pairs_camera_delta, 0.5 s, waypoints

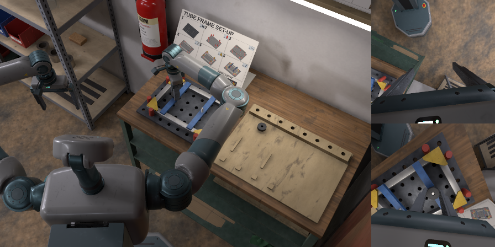R -47 -138 1812, 2 57 82, -27 -79 55, 40. L -515 -72 1605, 2 57 82, -100 3 1, 128. Base. Camera 1510, -2 -56 -82

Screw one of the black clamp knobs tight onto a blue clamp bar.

R: position x=+1 y=+1 z=+1 rotation rx=+1.5 ry=+40.0 rz=+58.4 grip=-10 | L: position x=+0 y=+0 z=+0 rotation rx=+0.1 ry=+0.0 rz=+0.0 | base forward=+0 left=+0 turn_left=+0.0
